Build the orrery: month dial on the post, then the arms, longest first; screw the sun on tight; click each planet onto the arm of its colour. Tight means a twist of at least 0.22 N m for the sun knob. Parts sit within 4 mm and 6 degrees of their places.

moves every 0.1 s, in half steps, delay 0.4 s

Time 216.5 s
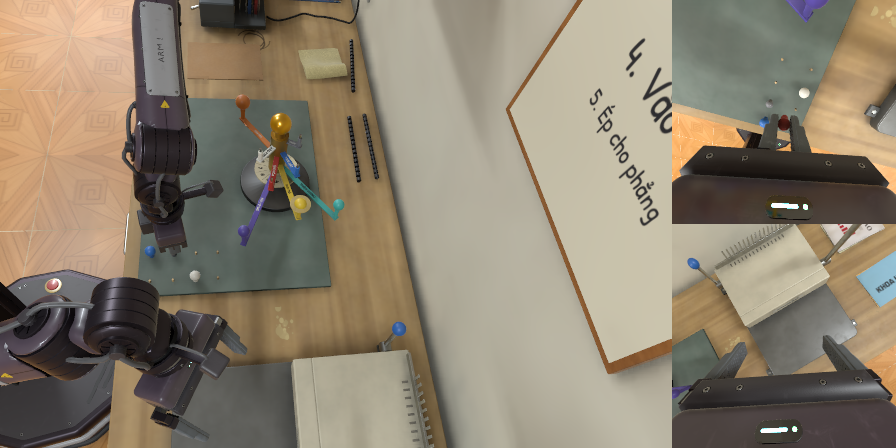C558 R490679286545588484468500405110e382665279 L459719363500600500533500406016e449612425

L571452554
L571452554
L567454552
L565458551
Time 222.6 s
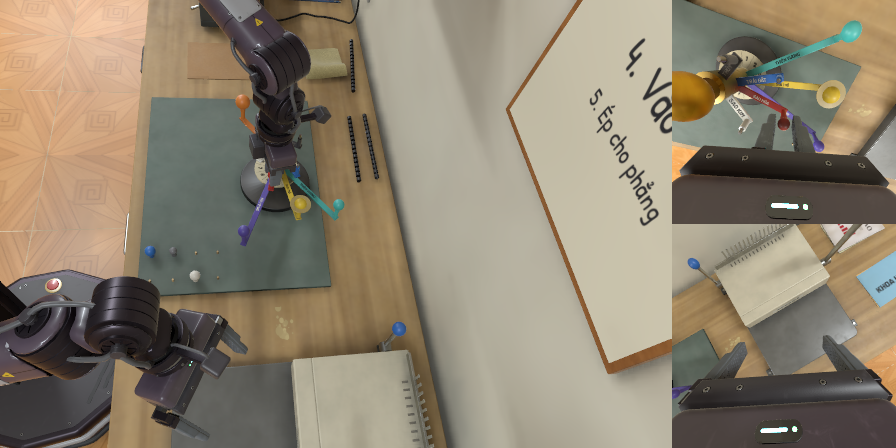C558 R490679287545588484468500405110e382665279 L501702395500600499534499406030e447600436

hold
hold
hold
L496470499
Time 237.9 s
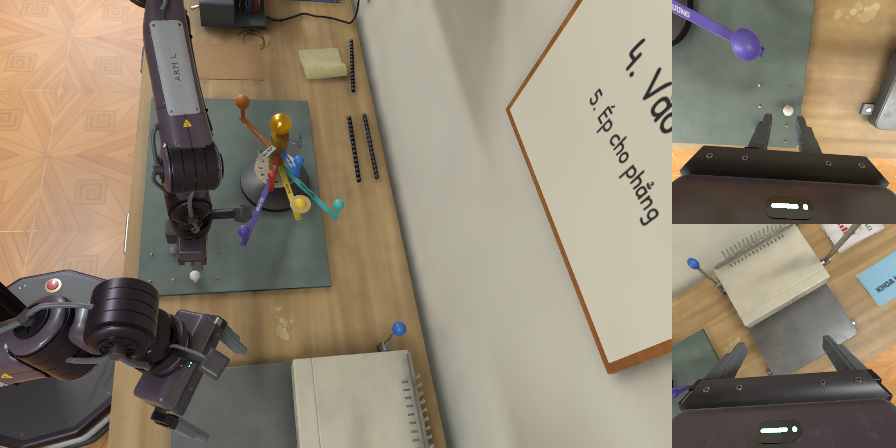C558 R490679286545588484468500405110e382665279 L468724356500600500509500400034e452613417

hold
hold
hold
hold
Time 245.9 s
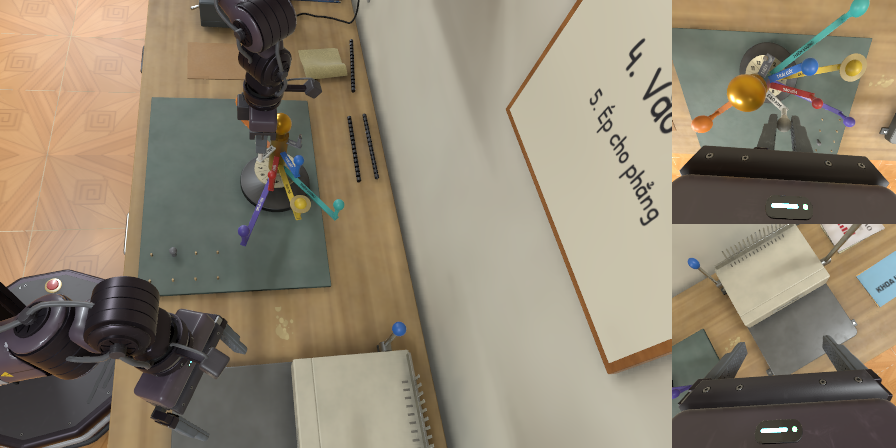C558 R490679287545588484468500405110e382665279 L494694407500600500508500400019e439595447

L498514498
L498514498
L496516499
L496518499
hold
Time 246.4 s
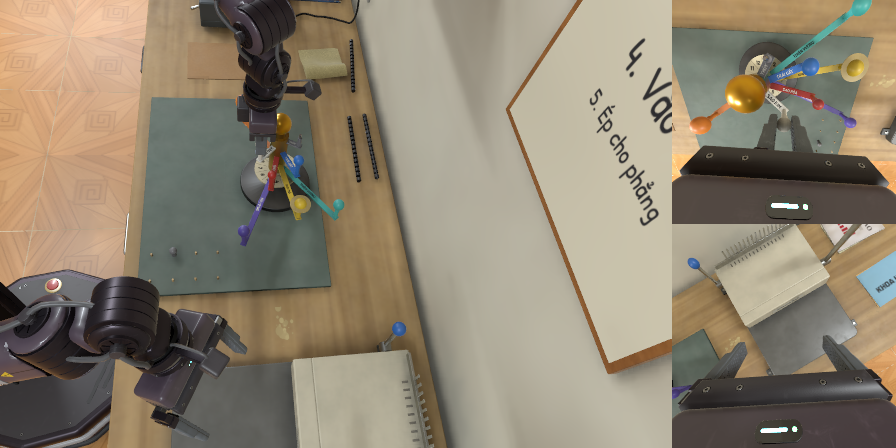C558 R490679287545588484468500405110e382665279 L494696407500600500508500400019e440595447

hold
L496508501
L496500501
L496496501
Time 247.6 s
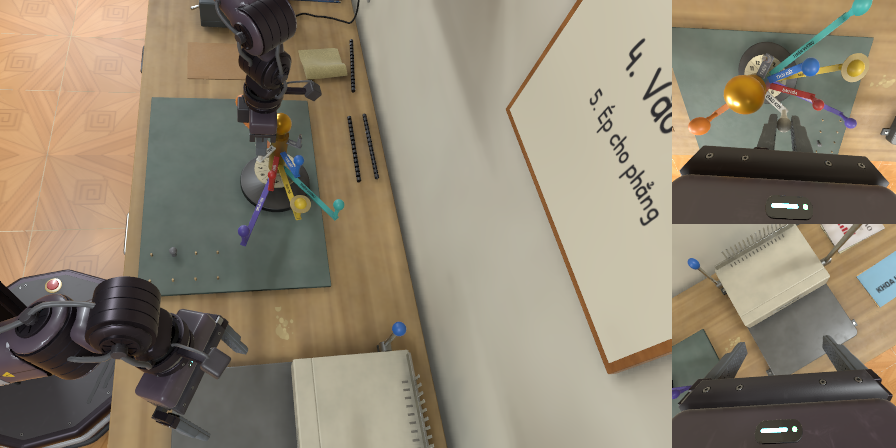C558 R490679287545588484468500405110e382665279 L494696407500600500508500400019e439595448

hold
hold
hold
hold
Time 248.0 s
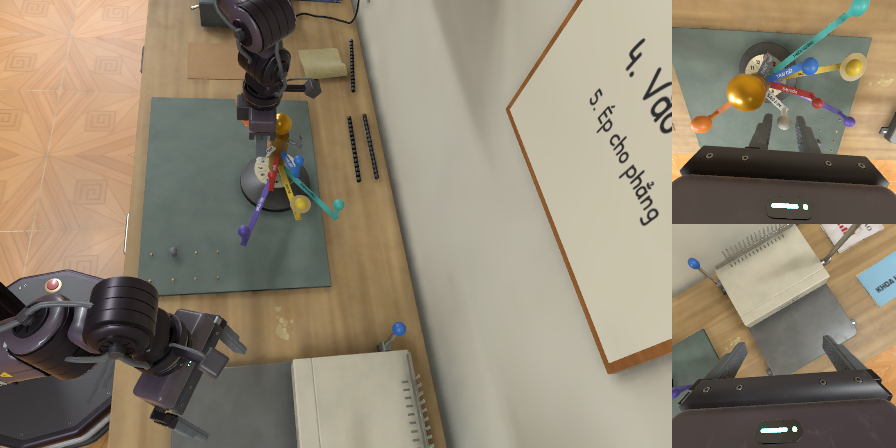C558 R490679287545588484468500405110e382665279 L494695407500600500508500400033e439595448

hold
L496472499e502482498
L493450493e500476498
L472464474
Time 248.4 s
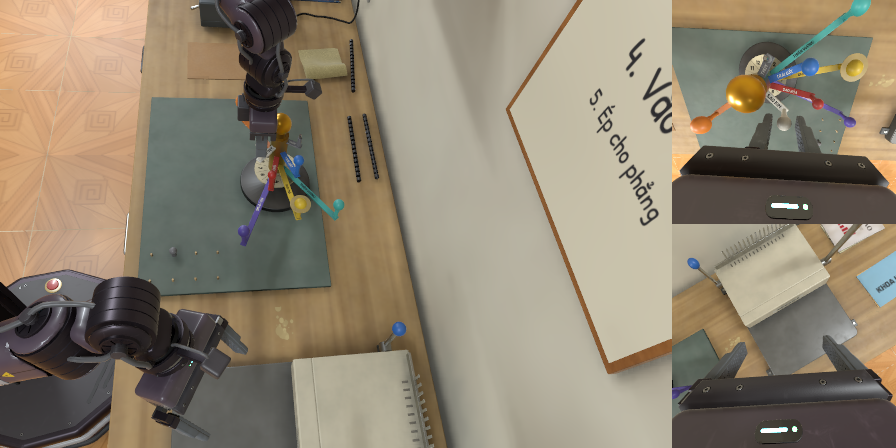C558 R490679287545588484468500405110e382665279 L494695407500600500508500400033e439595447

L448494453
L441522444
L438546443500500500497
L438558443
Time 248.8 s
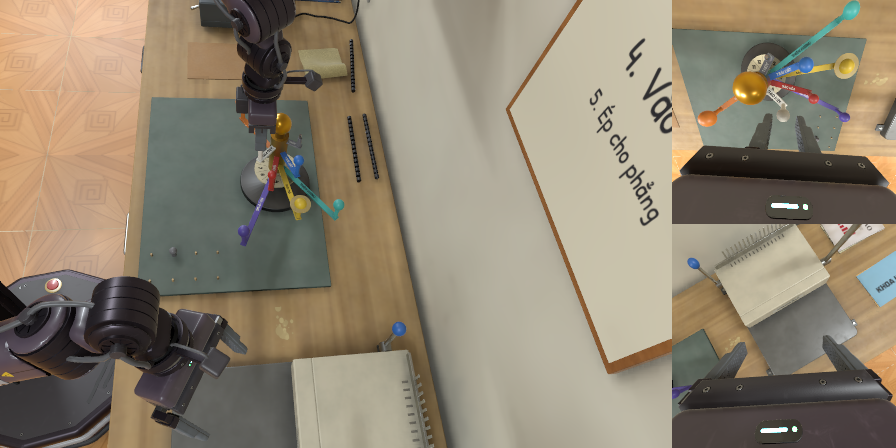C558 R490679287545588484468500405110e382665279 L493689406500600500508500400033e439592448

L438560443
L438558443
L438558443
L438558443e524530458
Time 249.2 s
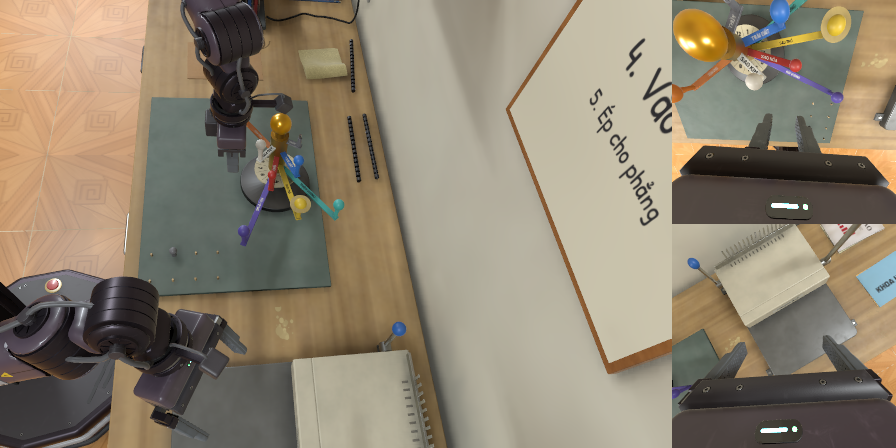C558 R490679287545588484468500405110e382665279 L481696394500600500508500400033e439594448

L439558445
L441556446
L446556450
L457554460
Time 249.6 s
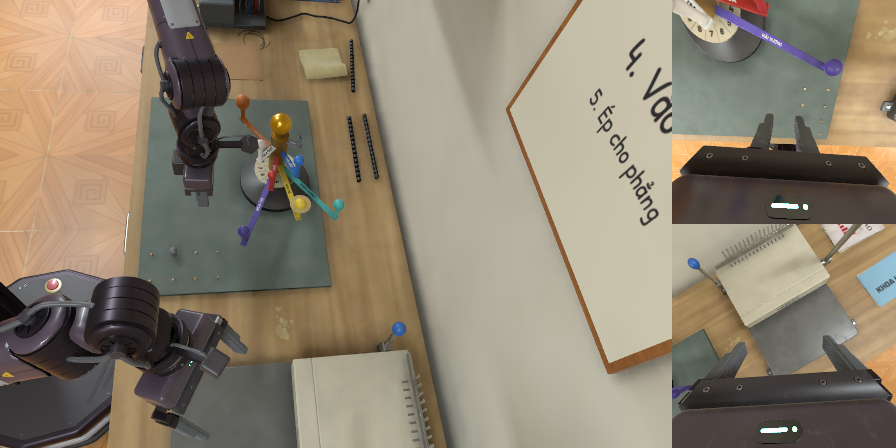C558 R490679287545588484468500405110e382665279 L467709382500600500508500400030e443601442

L469548472
L481536485
L491524493
hold
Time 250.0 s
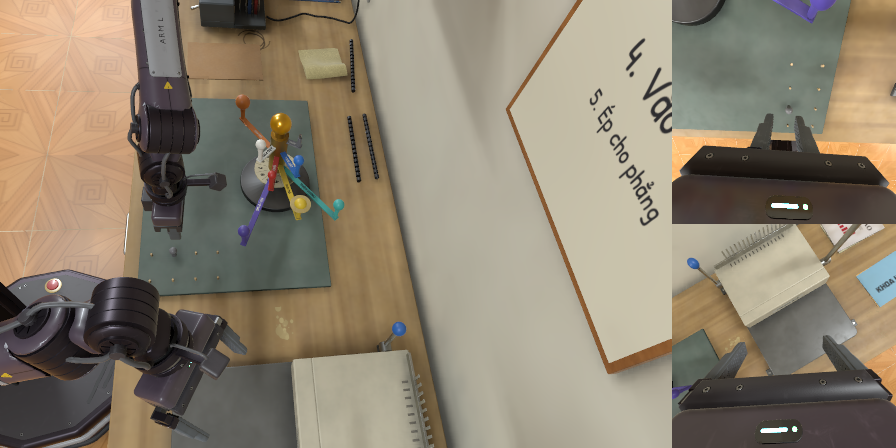C558 R490679286545588484468500405110e382665279 L455722370500600500508500400030e447610433

L498502500
hold
L498498500
hold
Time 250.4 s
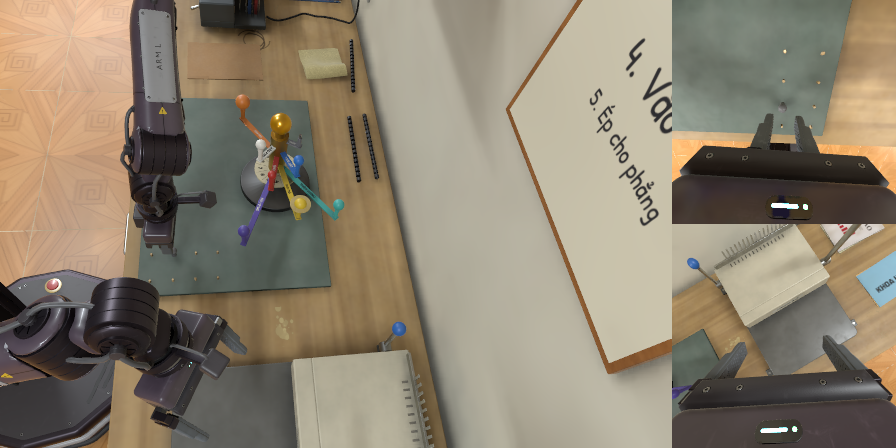C558 R490679286545588484468500405110e382665279 L452730367500600500508500400030e448616428

hold
hold
L500498500
hold
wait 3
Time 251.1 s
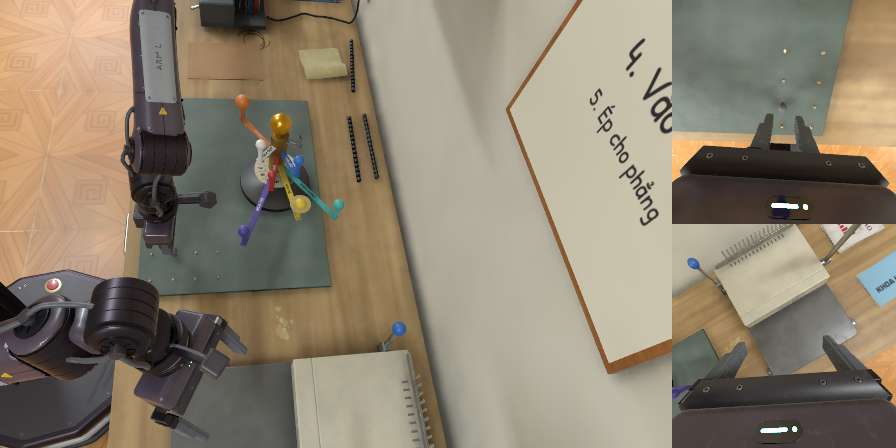C558 R490679286545588484468500405110e382665279 L452730368500600500508500400030e448616428

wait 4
L500520502
L501540506
L501544504
L500540502
L498530500
L498518500
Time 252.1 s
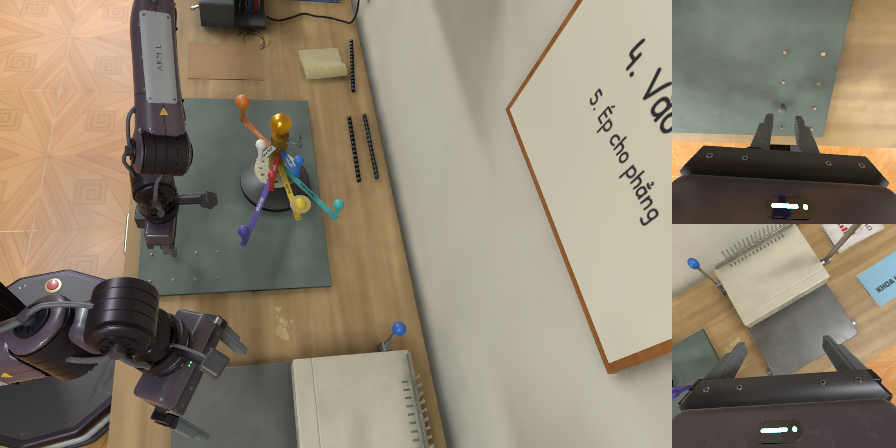C558 R490679286545588484468500405110e382665279 L453732368500600500508500400030e447617427

L498508500
hold
hold
L498498498500500500470
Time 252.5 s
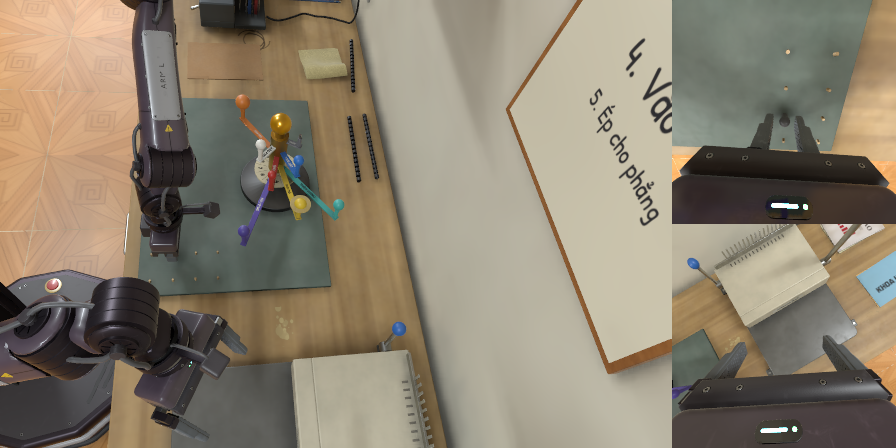C558 R490679286545588484468500405110e382665279 L453741368500600500508500400030e447622425

hold
hold
hold
hold
hold
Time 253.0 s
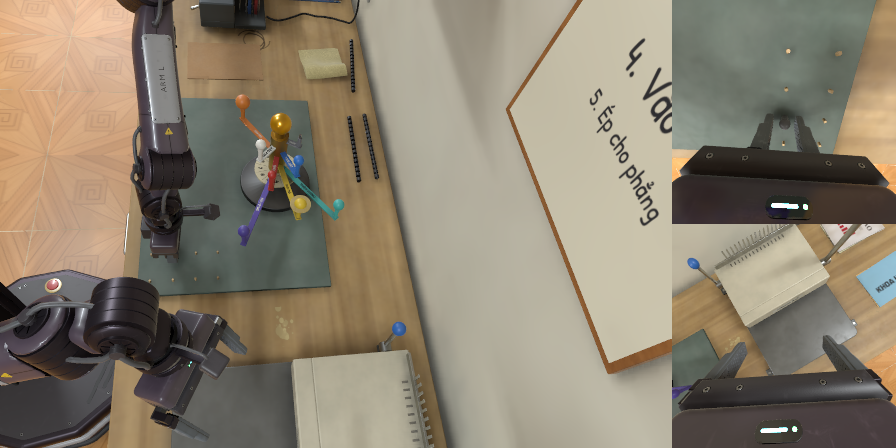C558 R490679286545588484468500405110e382665279 L453742368500600500508500400030e446622424

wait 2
L498492500
L498486500e506488497
L498476500
L500464500
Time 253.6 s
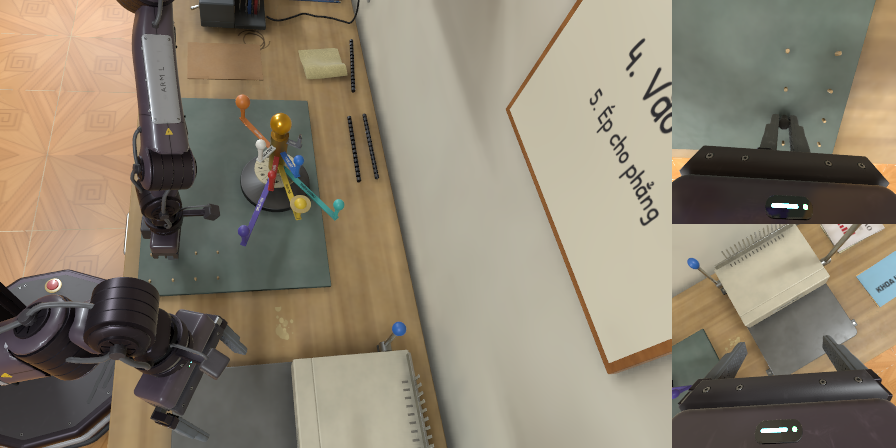C558 R490679286545588484468500405110e382665279 L453742368500600500508500400014e447622424

L507444507
L516426514
L535424529
L551428541
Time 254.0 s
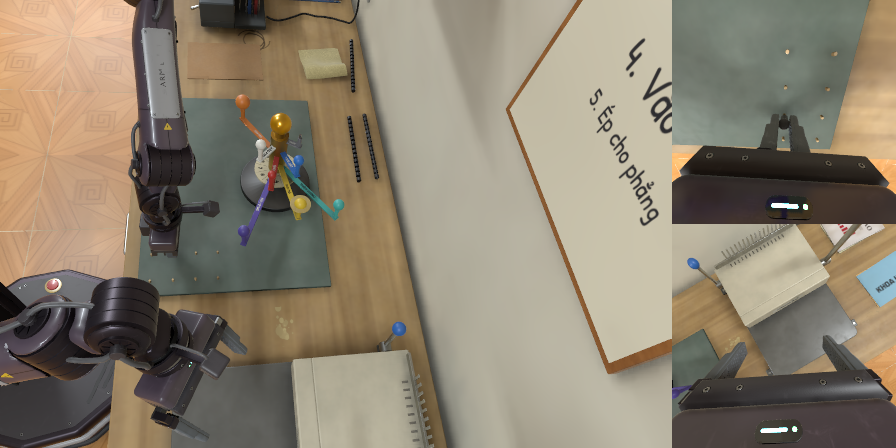C558 R490679286545588484468500405110e382665279 L453738368500600500508500400014e447620425

L558432548
L560434549
L562434549
L560434549e493458519
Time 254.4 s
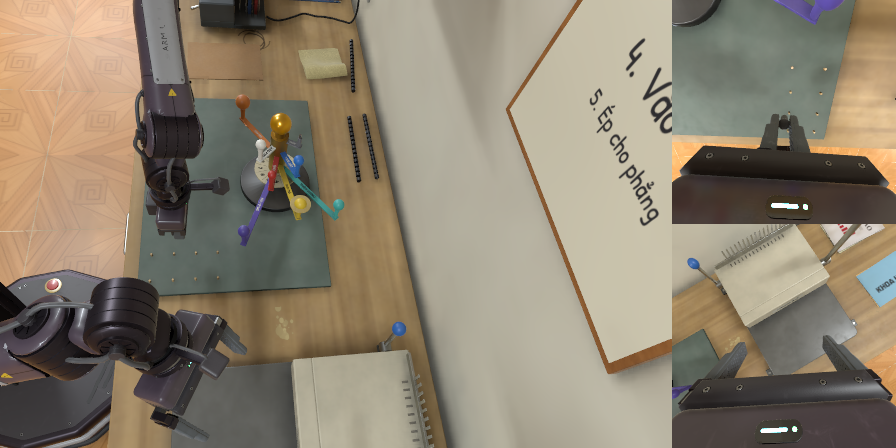C558 R490679286545588484468500405110e382665279 L459723373500600500508499400014e447612432

L560436549
L562434549
L560434549
L560436549
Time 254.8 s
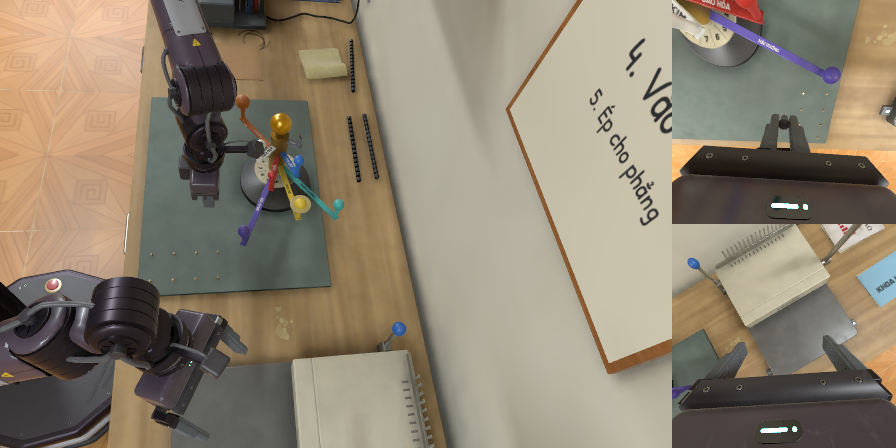C558 R490679287545588484468500405110e382665279 L473708384500600499508499400014e444602441

L563442551
L567450552
L569462556
L569474556
